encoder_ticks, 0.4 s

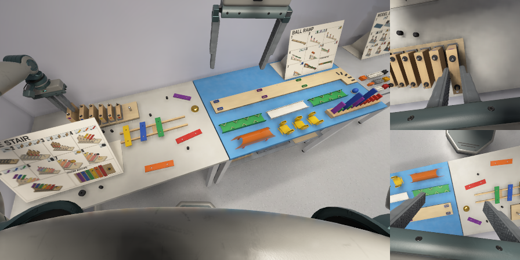R joints 112 31 -89 112 -68 95 -99, 511 -107 1268, 0 0 -100, 0 100 0, 128. L joints 65 60 -75 56 84 -77 14, 616 663 911, -1 1 -100, -33 94 1, 21. Torso joints 829. Base. Head 1 58. Camera 125 4 1539, 52 1 -85, 2 -100 0
3321,2405,1040,3317,1275,3127,925,128,2788,2736,1190,2685,2999,1168,2210,21,829,0,0,2048,2062,2712

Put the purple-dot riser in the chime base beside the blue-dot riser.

3321,2406,1040,3317,1275,3127,925,128,2777,2728,1191,2672,3000,1180,2204,0,829,0,0,2048,2062,2712
